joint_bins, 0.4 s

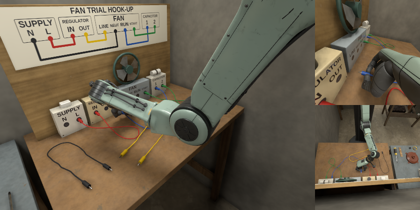R joints -23 18 78 -43 -83 116, 677 92 32, 45 5 -89, 13 -99 0, 0, tips 23 40 128, 25 66 131, 8 53 76, -13 50 68. Torso joints 694. Base. Camera -18 317 465, 75 -46 -48, -54 -84 -4

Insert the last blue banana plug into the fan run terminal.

162 123 148 136 132 99 0 128 128 128 128 129 128 128 128 128 128 128 128 128 128 128 128
